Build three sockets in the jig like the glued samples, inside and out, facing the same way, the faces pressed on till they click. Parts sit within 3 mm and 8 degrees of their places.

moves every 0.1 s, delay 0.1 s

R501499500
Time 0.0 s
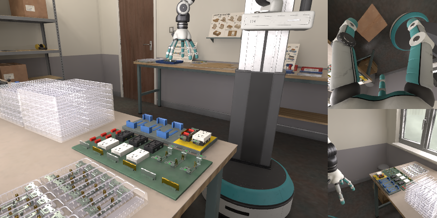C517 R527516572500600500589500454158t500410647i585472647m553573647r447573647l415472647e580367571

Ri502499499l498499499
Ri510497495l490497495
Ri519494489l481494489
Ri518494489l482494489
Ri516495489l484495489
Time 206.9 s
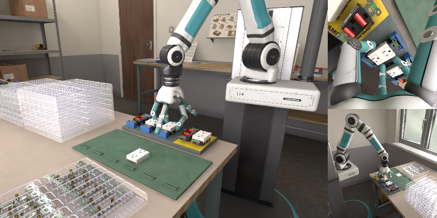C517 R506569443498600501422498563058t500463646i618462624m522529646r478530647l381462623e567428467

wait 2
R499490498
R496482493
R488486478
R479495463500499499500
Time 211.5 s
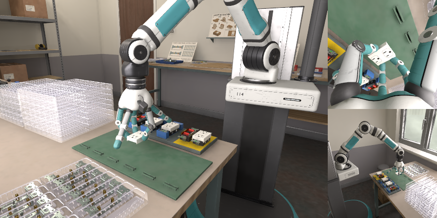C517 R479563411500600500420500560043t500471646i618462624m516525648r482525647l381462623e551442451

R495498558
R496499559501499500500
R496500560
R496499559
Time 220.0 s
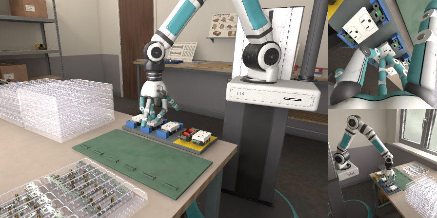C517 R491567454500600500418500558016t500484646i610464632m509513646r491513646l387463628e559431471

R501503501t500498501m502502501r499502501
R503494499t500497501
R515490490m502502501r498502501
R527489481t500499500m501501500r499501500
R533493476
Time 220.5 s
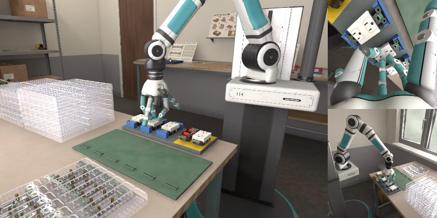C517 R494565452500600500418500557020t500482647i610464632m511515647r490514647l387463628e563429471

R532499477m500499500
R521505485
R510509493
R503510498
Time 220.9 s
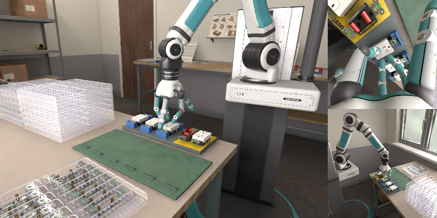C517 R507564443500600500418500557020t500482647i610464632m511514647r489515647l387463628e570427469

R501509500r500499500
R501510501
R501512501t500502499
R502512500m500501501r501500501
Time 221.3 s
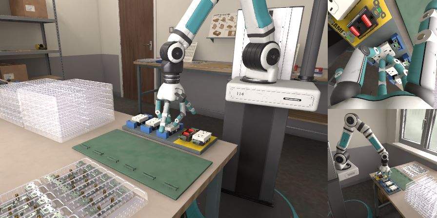C517 R507567442499600500418500558020t500481647i610464632m510513646r489514646l387463628e568427468

Rm500502501r501501501
Rt500503499
hold
R502510500t500501499m502505501r499503501
R501501500t500496499m505509502r497507502
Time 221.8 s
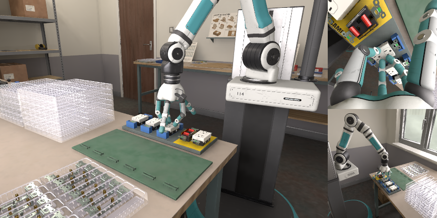C517 R507567442499600500418499558020t500481647i610464632m510513646r489514646l387463628e568427468

R501490501t500491499m508513502r494511502
R501477501t500488500m510515501r490514501
R503468502t500489501m507508500r493509500
R506466504m503503499r496504499
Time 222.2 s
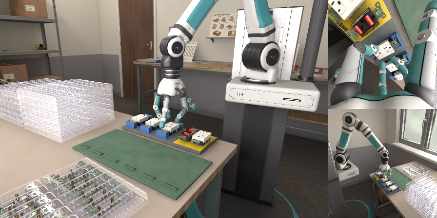C517 R508560442500600500418500557044t500472646i610464632m518526647r483525647l387463628e572426469

R510465506
R514464508
R517465510m500499500
R518465511
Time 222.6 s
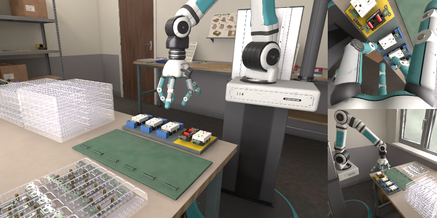C517 R513545445500600500418500557050t500467647i610464632m520527646r481527646l387463629e586422475

R518466510
R515473508
R510481506
R505490504
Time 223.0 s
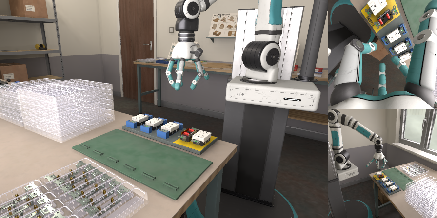C517 R520531448500600500418500557050t500467647i610464632m520527647r481527646l387463629e602420482

hold
hold
hold
hold
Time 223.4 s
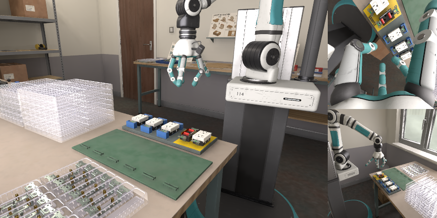C517 R521530449500600500418500557050t500467647i610464632m520527647r481527646l387463629e604420483

hold
R499500500
hold
R499500500
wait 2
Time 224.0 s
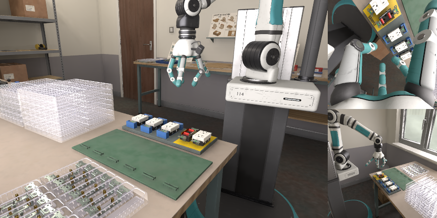C517 R520530449500600500418500557050t500467647i610464632m520527647r481527646l387463629e604420483

hold
hold
hold
hold
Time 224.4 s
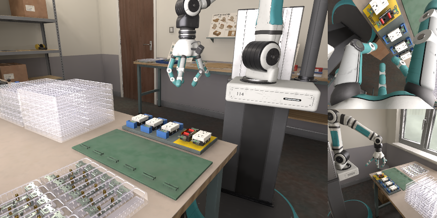C517 R520530449500600500418500557050t500467647i610464632m520527647r481527646l387463629e604420483

hold
hold
hold
hold
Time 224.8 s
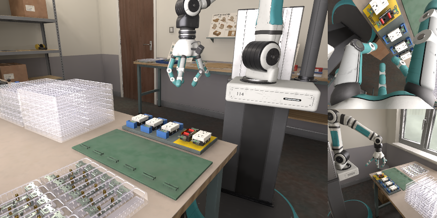C517 R520530449500600500418500557050t500467647i610464632m520527647r481527646l387463629e604420483

done
